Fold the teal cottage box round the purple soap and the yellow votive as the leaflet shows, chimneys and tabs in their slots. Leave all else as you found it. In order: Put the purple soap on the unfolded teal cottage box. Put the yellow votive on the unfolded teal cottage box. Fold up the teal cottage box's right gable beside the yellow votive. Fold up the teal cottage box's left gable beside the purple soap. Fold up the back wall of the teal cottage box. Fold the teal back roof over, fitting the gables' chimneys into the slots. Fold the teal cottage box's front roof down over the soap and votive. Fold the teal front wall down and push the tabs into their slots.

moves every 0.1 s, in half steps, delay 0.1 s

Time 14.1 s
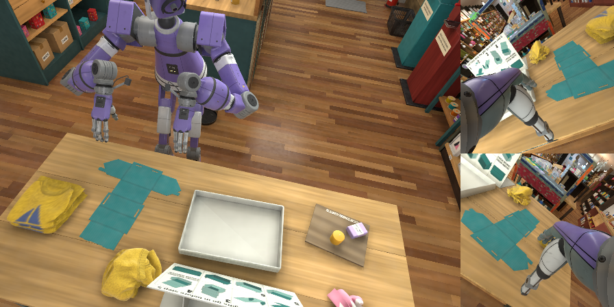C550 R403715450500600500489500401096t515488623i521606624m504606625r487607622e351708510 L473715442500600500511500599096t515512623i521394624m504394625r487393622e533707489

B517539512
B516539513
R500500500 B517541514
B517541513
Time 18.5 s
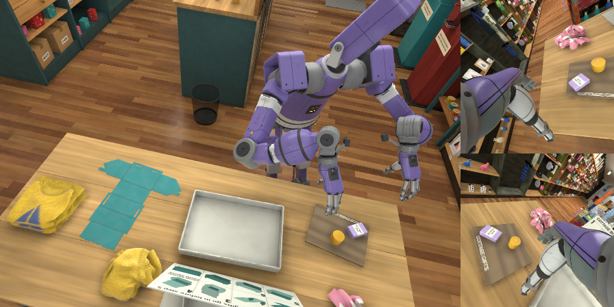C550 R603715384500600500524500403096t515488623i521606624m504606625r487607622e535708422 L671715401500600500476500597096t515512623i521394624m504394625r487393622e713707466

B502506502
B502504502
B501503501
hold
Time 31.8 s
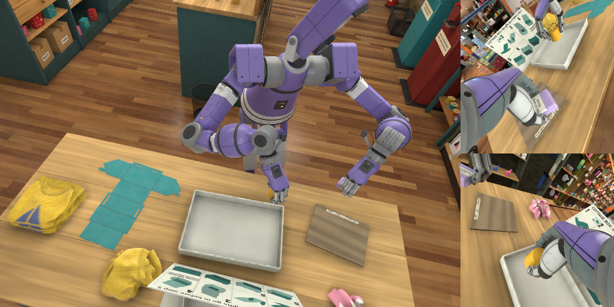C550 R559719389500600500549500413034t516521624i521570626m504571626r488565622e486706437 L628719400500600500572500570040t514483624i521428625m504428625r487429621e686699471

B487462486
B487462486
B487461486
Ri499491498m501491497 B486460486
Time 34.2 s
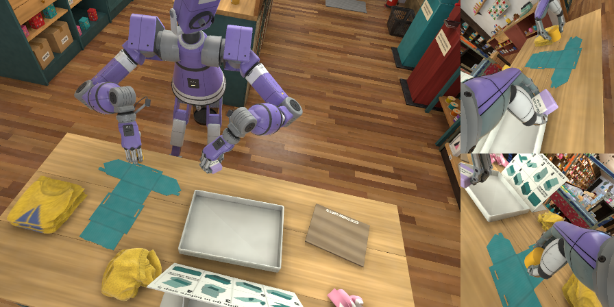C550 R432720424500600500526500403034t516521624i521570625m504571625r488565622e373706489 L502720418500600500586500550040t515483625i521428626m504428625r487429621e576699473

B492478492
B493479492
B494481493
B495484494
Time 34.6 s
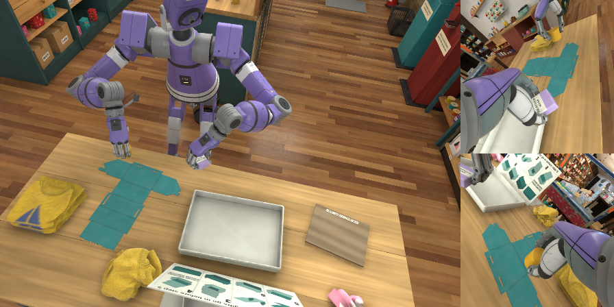C550 R419719430500600500523500403034t516521624i521570625m504571625r488565622e363706496 L488719422500600500588500548040t515483625i521428626m504428625r487429621e565699475

B495486495
B496488496
B497491497
Lt502482496m500507498r501503499 B498493497
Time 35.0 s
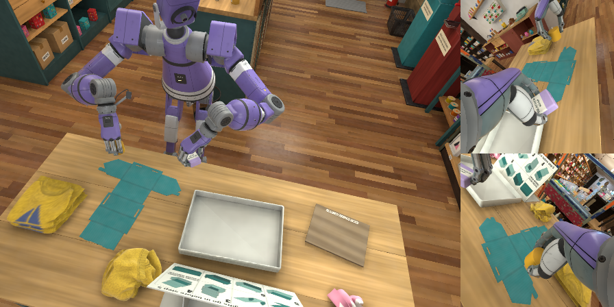C550 R412720433500600500522500403034t516521624i521570625m504571625r488565622e356706500 L482719424500600500588500547040t515483625i521428626m504428625r487429621e558699476

B498495498
hold
hold
hold
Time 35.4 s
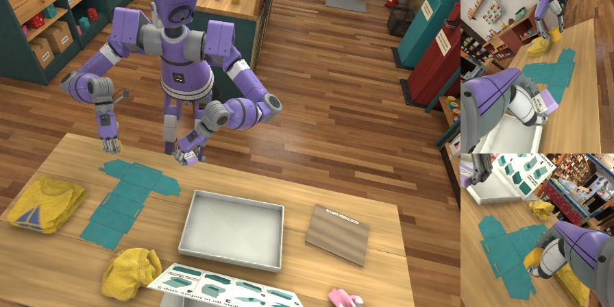C550 R410719435500600500522500402034t516521624i521570625m504571625r488565622e354706502 L479719425500600500589500546040t516483624i521427626m504429625r488430621e555699477

hold
Lt499482497m500506498r500501500
hold
hold
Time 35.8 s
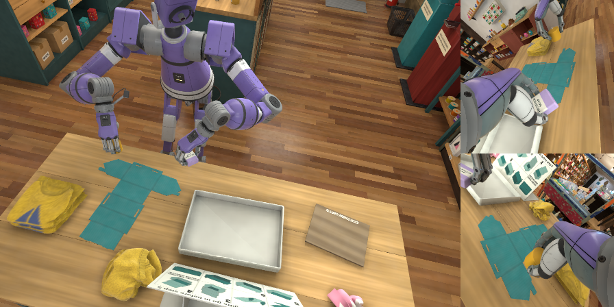C550 R410720434500600500522500402034t516521624i521570625m504571625r488565622e354706502 L479719425500600500589500546040t516483624i521427626m504429625r488430621e555699477

hold
B500503500
B500510499
B499519498
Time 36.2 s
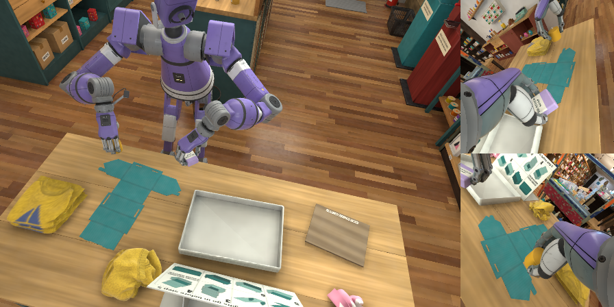C550 R410720434500600500522500402034t516521624i521570625m504571625r488565622e354706502 L479719425500600500589500546040t516483624i521427626m504429625r488429621e556699477

B499526497
B499529497
B499529497
B499526497
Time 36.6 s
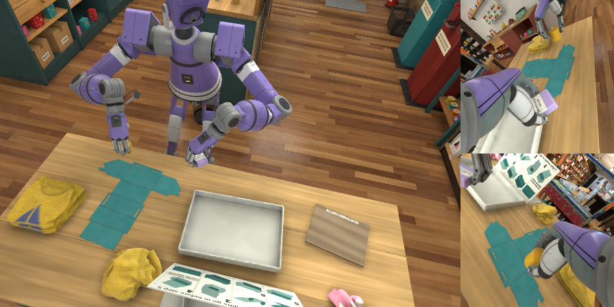C550 R421719434500600500521500402034t516521624i521570625m504571625r488565622e363706501 L490719424500600500589500545040t516483624i521428626m504429625r488429621e565699475

B500520498
B500512499
hold
hold
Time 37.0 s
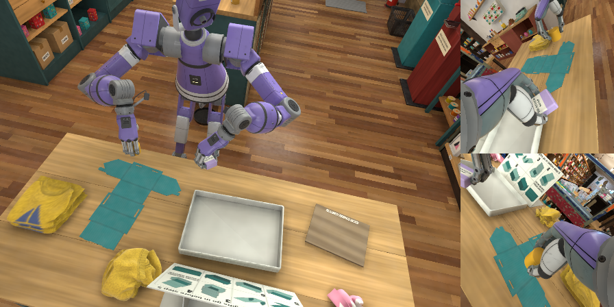C550 R428719433500600500520500402034t516521624i521570625m504571625r488565622e372706501 L497720423500600500589500545040t516483624i521428626m504429625r488429621e573699473

hold
hold
hold
hold
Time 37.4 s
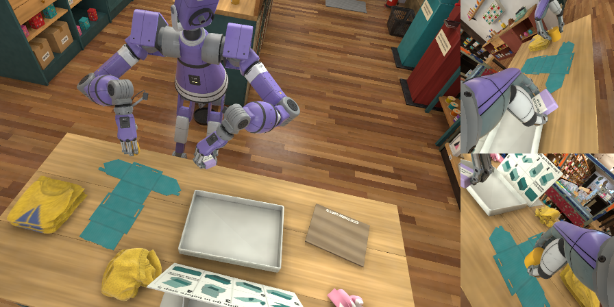C550 R427719433500600500520500402034t516521624i521570625m504571625r488565622e372706501 L496720423500600500589500545040t516483624i521428626m504429625r488429621e573699473

hold
R483542493 L488504495500510500500
R471582488500502500500 L475510492500520500500
R465602486 L469514488500524500500
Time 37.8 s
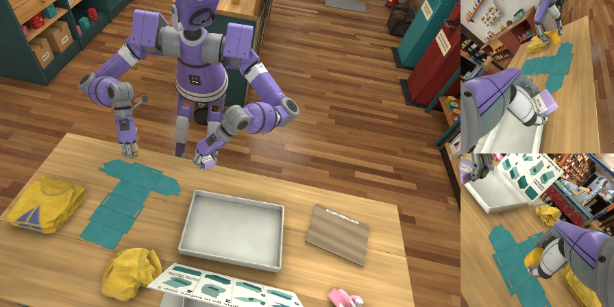C550 R426722433500600500521500402034t516521624i521570625m504571625r488565622e372707503 L496720423500600500590500543040t516483624i521428626m504429625r488429621e572699473

R469594486498502500500 L469514488500524500500
R479582491 L471512490500524500500
R488568497 L471512490500524500500
R494562498 L471512490500524500500
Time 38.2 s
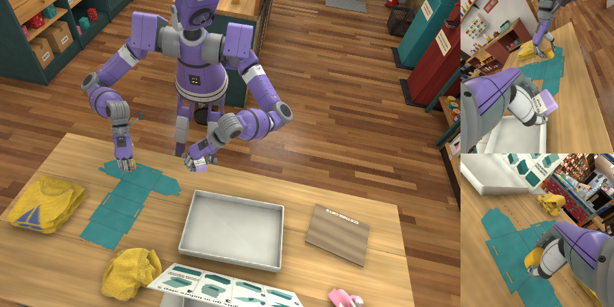C550 R420742430500600500519500402034t516521624i521570625m504571625r488565622e371713511 L489723420500600500597500526040t516483624i521428626m504429625r488429621e565701468

R498552498 L471512488500522500500
R500532500 L471512488500524500500
Rt500512498i499493498m500493497 L471512490498524500500
R500500502t500504499i500498499m500498499 L471512490498524500500
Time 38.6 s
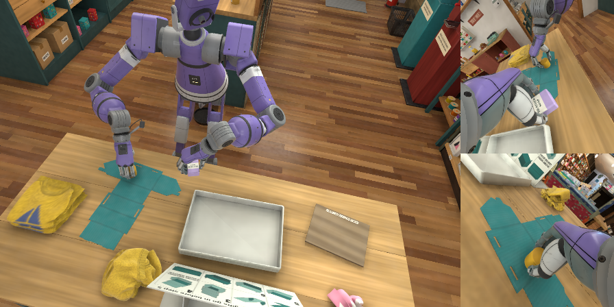C550 R419753430500600500519500402034t516521624i521570625m504571625r488565622e372716515 L482726417500600500600500506040t516483624i521428626m504429625r488429621e558702464

Rt500499500i500501500m500501500r500501500 L471514490500524500500
R500500500t500499500i500502501m500502501r500502500 L471512488500522500500
R500494500t500499500i500502500m500502500r500503500 L471512488500524500500
R500468500t500498500i500502500m500503500r500503500 L471512490500524500500
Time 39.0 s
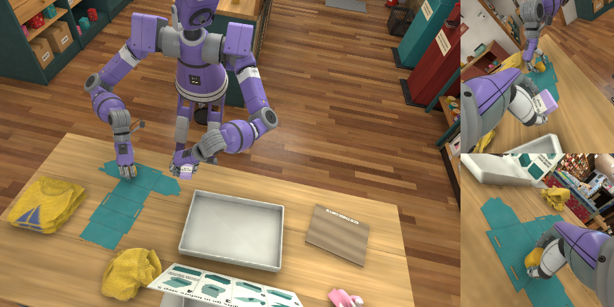C550 R419753430500600500519500402039t516518624i521572626m504573626r488566622e372716515 L476728415500600500599500489040t516483624i521428626m504429625r488429621e549702460

R496440498t500495500i500507500m500505500r500507500 L469512490500524500500
R480440497500494500500t500491500i500511500m500510500r500512500 L471512488500522500500
R462458499498484498500t500493500m500508500r500512500 L467514492498522500500
R442484498498474498500r500511500 L444522508498514500500
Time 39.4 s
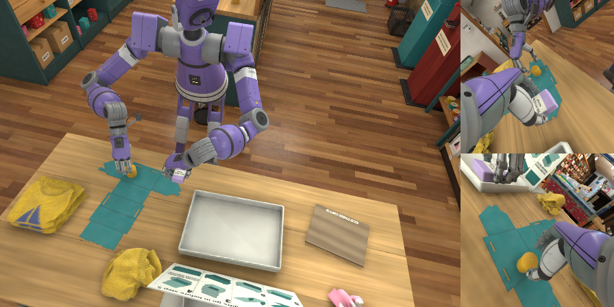C550 R418743429500600499520499402049t515514624i521578626m504578626r488573622e370713513 L471731413500600500596500473040t516483624i521428626m504429625r488429621e540700456

R430502497496470498500r500506500 L422530525
R421508495496468496500 L410534534
R418508496496468496500 L408536534
R420508496496468498500t500501500 L416536532
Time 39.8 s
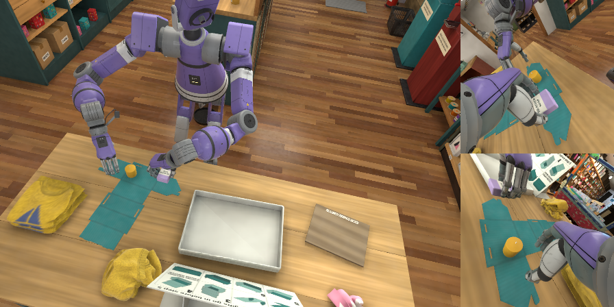C550 R401742429502600497543496410058t515510624i521583625m504583625r488584622e363705519 L453738418500600500594500467040t515483624i521428626m504429625r488429621e529702455

R426508497494470498500 L428538529
R456504497494480498500 L451542519
R482502499 L473548510
L492550503e492512507
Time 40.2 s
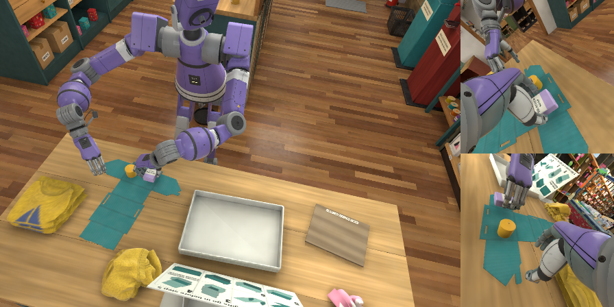C550 R389744428505600494558492419058t515511624i521583625m504583625r488584622e360702521 L440747423500600500595499467040t516483624i521428626m504429625r488429621e518706457

L498548502
L500530500
Lt499486498i500507499m500505499
Lt500495500i500502500m500502500r500501500
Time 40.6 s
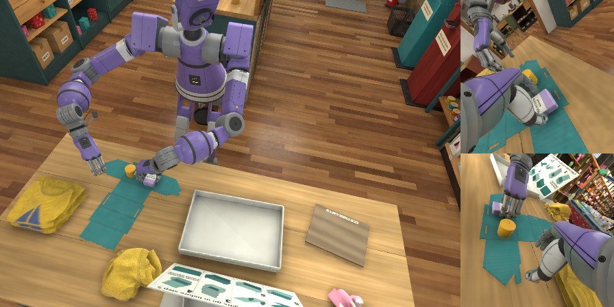C550 R389744428504600494558492419058t515511624i521583625m504583625r488584622e360702521 L439755423500600500595500467040t515483624i521428626m504429625r488429621e517709459

Lt500501500i500499500m500499500r500499500
Li500498500m500499500r500498500
Lt500501500i500498500m500498500r500497500
Lt500502500i500497500m500497500r500497500
Lt500505500i500493500m500493500r500493500
Lt500509500i500489500m500488500r500488500
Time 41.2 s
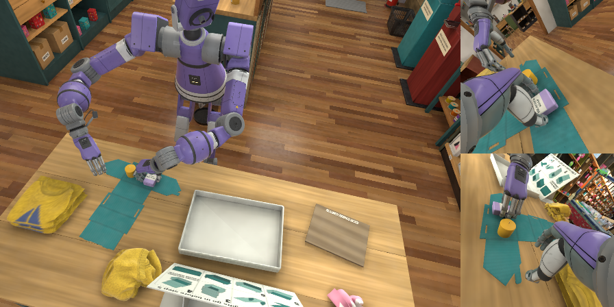C550 R389744428504600494558492419058t515511624i521583625m504583625r488584622e360702521 L439755423500600500595500467045t515486625i521425626m504426626r488426621e517709459

Lt500506500r500489500
Lt500503500
hold
hold
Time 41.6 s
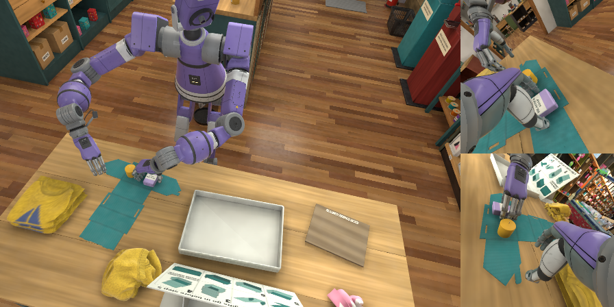C550 R389744428504600494558492419058t515511624i521583625m504583625r488584622e360702521 L439755423500600500595500467063t515493625i521414626m504415626r488414621e517709459

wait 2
L500496500t500499500
L500466500
L504438498
L511440489500492502500
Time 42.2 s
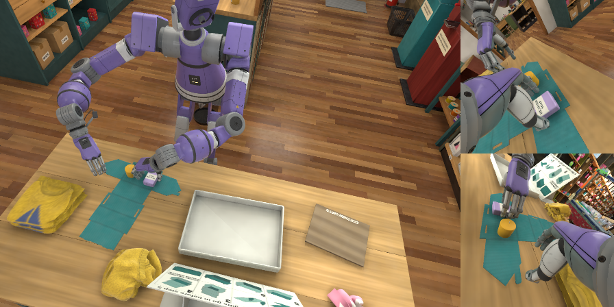C550 R389744428504600494558492419058t515511624i521583625m504583625r488584622e360702521 L439750423500600499595500467063t515492625i521414626m504414626r488414621e518708458

L523460482502480502500
L534480472502472504500
L540496467500468504500
L544504465500464504500
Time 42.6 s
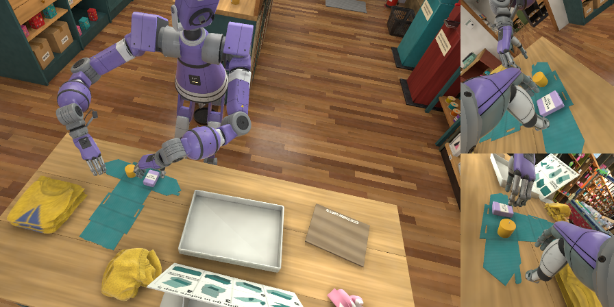C550 R389744428504600494558492419058t515511624i521583625m504583625r488584622e360702521 L444742419498600500598502482063t515492625i521414626m504414626r488414621e523706457

L542504467500466504500
L542504465500466504500
L542504465500466504500
L544504465500464504500
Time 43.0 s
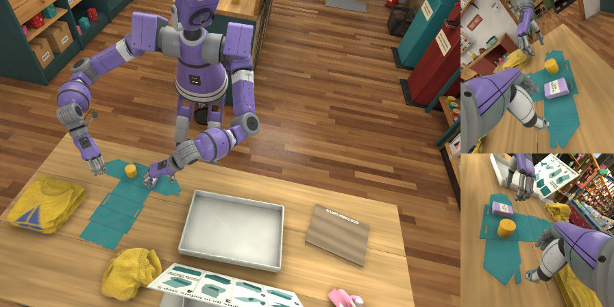C550 R389744428504600494558492419058t515511624i521583625m504583625r488584622e360702521 L454743411495600500600505508063t515492625i521414626m504414626r488414621e533708459

L540502469498466504500
L527502480498478502500
L508500493500494500500
hold
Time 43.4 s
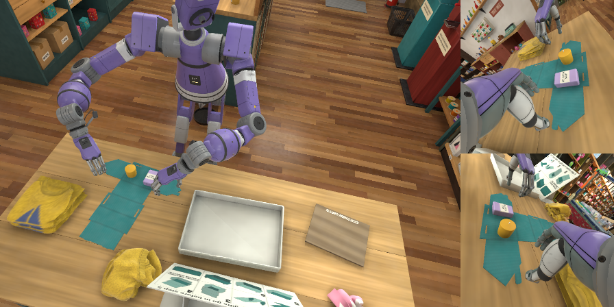C550 R389744428504600494558492419058t515511624i521583625m504583625r488584622e360702521 L460743406493600498596507528063t515492625i521414626m504414626r488414621e539710461

hold
hold
Lt500502500i499497500m500505498r500501500
Lt500508500i498491500m500519490r500516496
Lt500515500i496484499m501538470r501539478
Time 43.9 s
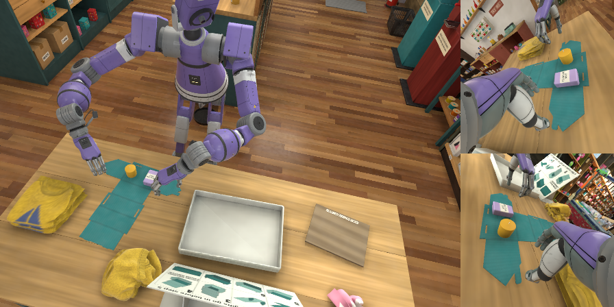C550 R389744428504600494558492419058t515511624i521583625m504583625r488584622e360702521 L460744406493600498596507527063t515492625i521413626m504415625r488414621e539710461

Lt500517498i495486498m502535456r502541459
Lt500512498i496490498m502520462r502528455
Lm501505479r501509470
Lm501501492
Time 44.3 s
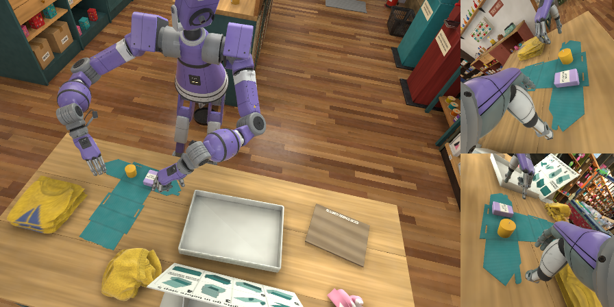C550 R389744428504600494558492419058t515511624i521583625m504583625r488584622e360702521 L460744406493600498596507527069t515509624i516396624m506456582r489459582e539710461

Lt500501500r500500494
Lm500500499r500500496
hold
hold
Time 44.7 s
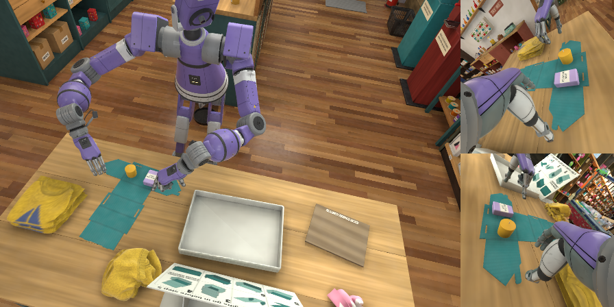C550 R389744428504600494558492419058t515511624i521583625m504583625r488584622e360702521 L460744406494600498596507527071t515512623i515396624m506456574r490460567e539710461

hold
Rt499497501i499504501m500495498r500499500
Rt499491501i497511501m500481489r500484495
Rt500483500i496516500m501464468r501467480
Rt500481498i495516498m502467460r502460457
Ri497511497m502482463r502473455
